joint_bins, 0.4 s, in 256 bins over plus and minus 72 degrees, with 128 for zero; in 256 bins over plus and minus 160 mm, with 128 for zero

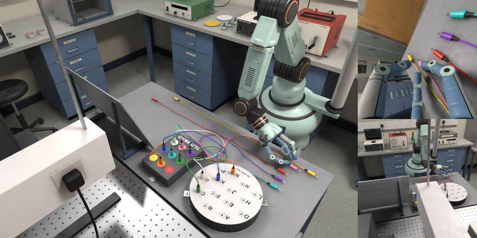R joints 2 22 137 85 60 14, 317 205 37, 6 86 -50, -4 -50 -86, 22, tips 0 -23 147, 15 9 147, -15 9 146. Torso joints 232. Base. Camera 1043 399 766, -53 -57 -63, -70 71 -4

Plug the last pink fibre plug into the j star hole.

124 131 128 134 126 124 40 128 128 128 128 128 128 128 128 128 128 128 128 128
